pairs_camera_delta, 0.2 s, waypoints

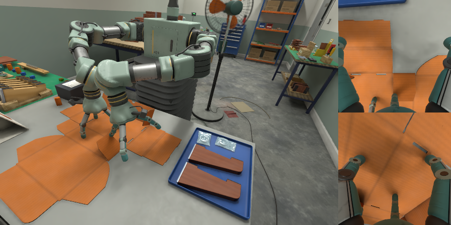R -312 60 711, -8 84 54, 49 -44 75, 140, tips 0 -77 146, 68 40 146, -66 40 146. L -127 103 570, 21 90 39, 0 40 -92, 142, tips 0 105 131, 91 -52 132, -97 -56 128. Base. Camera 476, 8 -83 -55

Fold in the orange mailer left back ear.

R: position x=-1 y=+17 z=+16 rotation rx=+0.1 ry=-0.1 rz=-0.3 grip=-4 thumb thumb_x=+0 thumb_y=+2 thumb_z=+1 index index_x=-3 index_y=-2 index_z=+1 middle middle_x=+1 middle_y=-2 middle_z=+1 | L: position x=+29 y=-32 z=-1 rotation rx=+1.5 ry=-1.2 rz=+2.0 thumb thumb_x=+0 thumb_y=+0 thumb_z=+0 index index_x=+1 index_y=-1 index_z=+0 middle middle_x=-5 middle_y=-3 middle_z=-11 | base forward=+0 left=+0 turn_left=+0.0
